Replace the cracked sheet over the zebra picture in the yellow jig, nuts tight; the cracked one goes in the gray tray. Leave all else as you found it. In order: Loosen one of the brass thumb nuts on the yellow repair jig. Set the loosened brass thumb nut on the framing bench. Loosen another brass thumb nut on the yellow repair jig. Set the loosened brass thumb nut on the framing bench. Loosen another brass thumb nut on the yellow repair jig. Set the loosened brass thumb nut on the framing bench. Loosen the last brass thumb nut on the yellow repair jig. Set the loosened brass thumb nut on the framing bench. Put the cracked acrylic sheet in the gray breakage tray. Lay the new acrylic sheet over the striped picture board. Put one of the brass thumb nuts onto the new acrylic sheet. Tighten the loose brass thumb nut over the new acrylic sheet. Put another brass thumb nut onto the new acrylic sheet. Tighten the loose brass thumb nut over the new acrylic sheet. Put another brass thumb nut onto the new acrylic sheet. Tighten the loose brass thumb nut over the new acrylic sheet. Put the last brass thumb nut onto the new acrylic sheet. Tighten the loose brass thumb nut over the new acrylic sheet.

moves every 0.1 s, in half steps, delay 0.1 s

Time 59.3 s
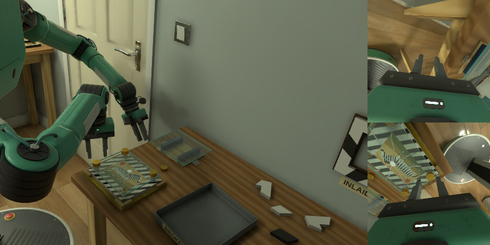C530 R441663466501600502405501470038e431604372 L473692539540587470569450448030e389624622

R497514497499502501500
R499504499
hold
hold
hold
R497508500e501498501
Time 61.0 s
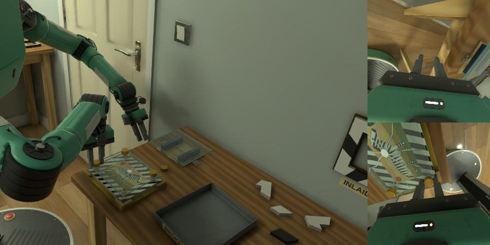C530 R440671466500600500426500433024e432605374 L473692539540587470569450448030e389624622

R500498500500386500500
R500498500500386500500
R499498501501384499500e511466506
R499498501501384499500
R499498501500386500500
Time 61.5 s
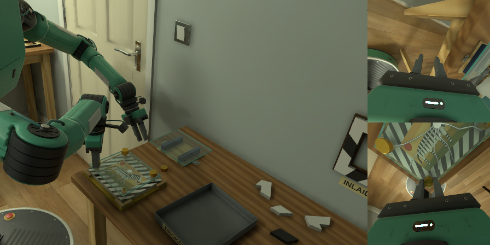C530 R440671466500600500525500403023e435595375 L473692539540587470569450448030e389624622

R499498501500386500500
R498498504501386499500e508474509
R498498504503384500500
R498498504501384501500
R497498503500384500500e508472512
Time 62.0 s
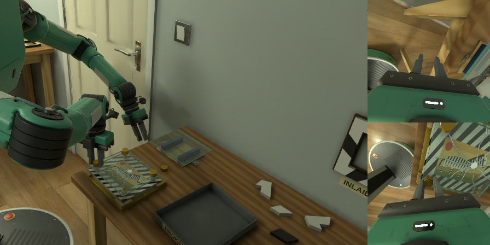C530 R441671465500600500597500477023e438588377 L473692539540587470569450448030e389624622

R497498503503384500500
R496498504501386501500
R496498504500386500500e508472514
R496498504501384501500
R496498504501384501500
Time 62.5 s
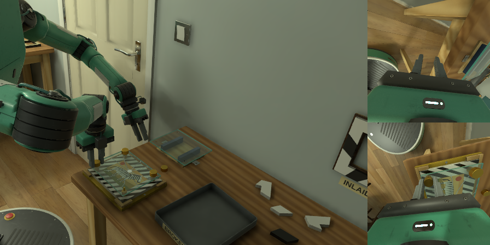C530 R441671465500600500565500576023e439580380 L473692539540587470569450448030e389624622

R496498504500386500500
R494498503500386500500e507478510
R494498503500384500500
R494498503500384500500
R496498501500384500500
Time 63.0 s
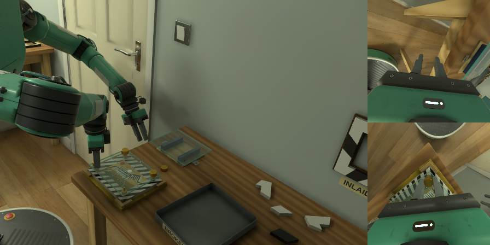C530 R441671465500600500462500593023e441574382 L473692539540587470569450448030e389624622

R496498501500384500500e504478513
R496498501500392500500
R496498501500434500500
R496498501500478500500
R496498501500496500500
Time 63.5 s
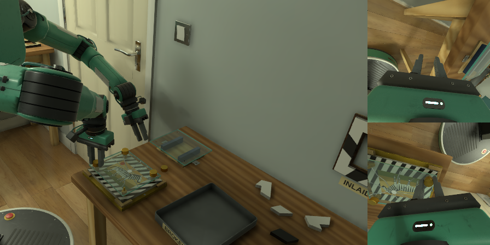C530 R441671466500600500406500534023e441569385 L473692539540587470569450448030e389624622

hold
hold
R497498500500550500512
R497498497500600500500
R497498497500618500500e497516489
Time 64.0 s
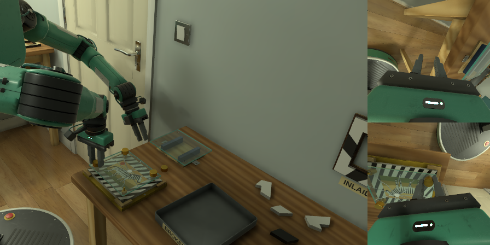C530 R441671466500600500417500555035e441570384 L473692539540587470569450448030e389624622

R497498497500618500500
R499498499500618500500
R499500499501616501500
R499500499500618500500
R497498497500618500500e496522493
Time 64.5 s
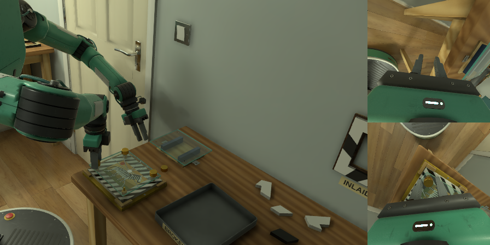C530 R441671465500600500513500599035e440576381 L473692539540587470569450448030e389624622

R497498500501616499500
R499498499501616499500
R497500497500618500500e495526491
R497500497500618500500
R497498500500616500500
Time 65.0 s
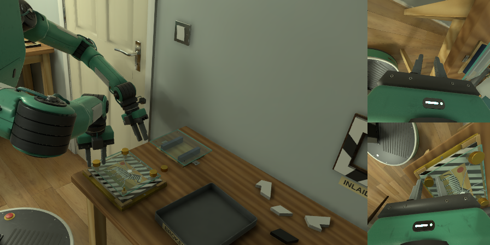C530 R440671465500600500595500532035e439582378 L473692539540587470569450448030e389624622

R497498500500616500500e494526494
R499498499500616500500
R500500500500616500500
R499500499500618500500e493528496
R499498499500618500500
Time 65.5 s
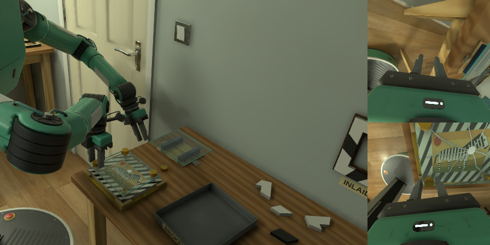C530 R441671466499600500571500429035e437590376 L473692539540587470569450448030e389624622

R497498500500616500500
R497498500499616499500
R499500499499616499500e492528497
R497500497500616500500
R497498497500618500500
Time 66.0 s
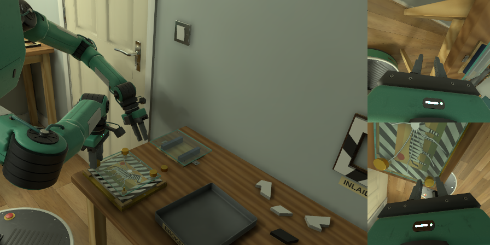C530 R441671466500600500469500405035e435598375 L473692539540587470569450448030e389624622

R499500499500610500500e490528496
R499500499500568500500
R499498499500524500500
hold
hold
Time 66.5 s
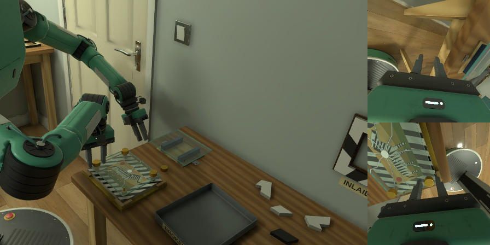C530 R441671466500600500418500443035e432603374 L473692539540587470569450448030e389624622

R497498500500450500464
R497498500501400499500
R499498499501382499500e511466503
R499498499501382499500
R500498500501384499500
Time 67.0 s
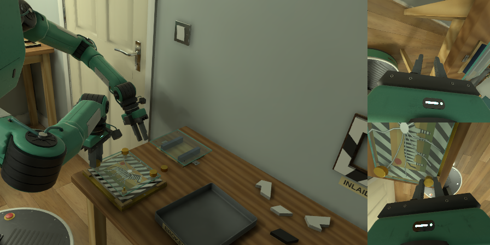C530 R440671466500600500474500403024e434599374 L473692539540587470569450448030e389624622

R499498501501384499500e511468509
R499498501501382499500
R499498501501382499500
R499498501501384499500e508470509
R497498503501384499500
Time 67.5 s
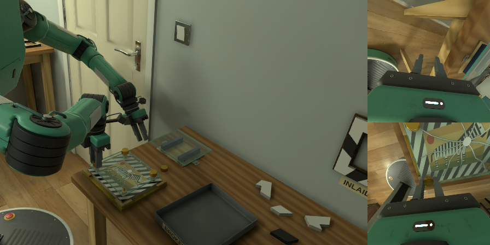C530 R440671465500600500575500434024e437591376 L473692539540587470569450448030e389624622

R497498503501382499500
R497498503500382500500
R497498503501384501500e507472507
R497498503501384501500
R496498501501382501500
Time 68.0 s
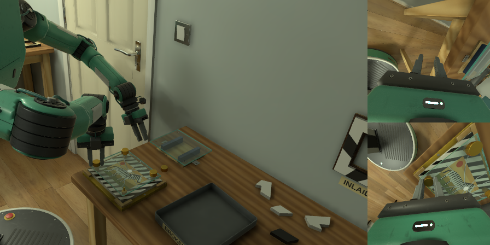C530 R441671465500600500593500537024e439583378 L473692539540587470569450448030e389624622

R496498501500382500500e507474513
R496498501500382500500
R496498501501384501500
R494498500501382501500
R494498500500382500500e505474514
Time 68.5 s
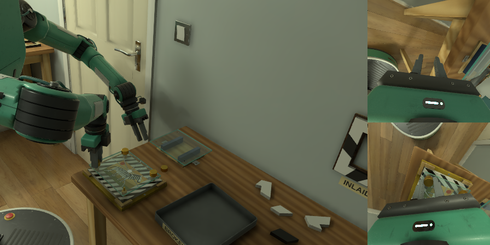C530 R441671465500600500507500600024e440576381 L473692539540587470569450448030e389624622

R494498500500384500500
R494498500500384500500
R496498498500382500500
R496498498500390500500
R496498498500432500500
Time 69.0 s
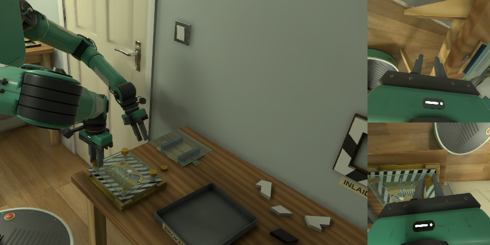C530 R441671466500600500414500551024e441571384 L473692539540587470569450448030e389623622

R497498497500476500500
hold
hold
R497498497500550500512e499504496
R497498497500600500500
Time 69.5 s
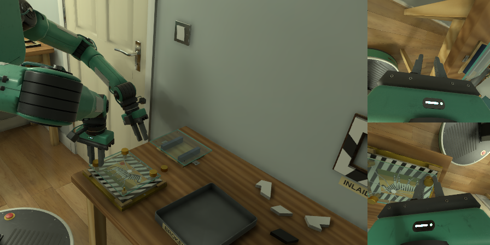C530 R441671466500600500407500538024e441569384 L473692539540587470569450448030e389623622

R497498497500616500500
R497498497500616500500
R497500497500616500500e497522491
R499498499500616500500
R499498499500616500500
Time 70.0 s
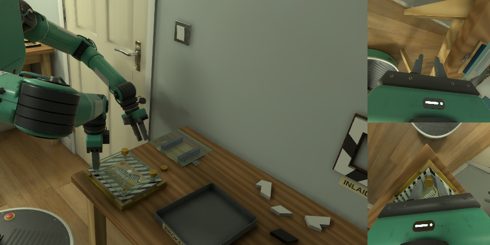C530 R441671465500600500491500600036e440574382 L473692539540587470569450448030e389624622

R499500499501618499500e496520490
R499498499501618499500
R497498500500618500500
R497500500500616500500
R497500500500616500500
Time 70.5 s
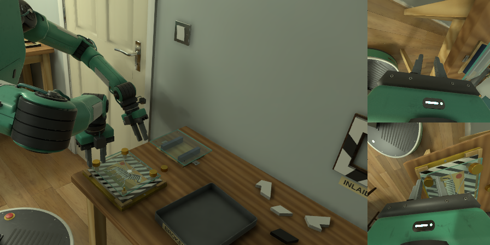C530 R441671465500600500585500552036e439580379 L473692539540587470569450448030e389624622

R499498499500616500500e495522491
R497498500500616500500
R497498500501618499500
R497500500501618499500
R499500499500618500500e493526493
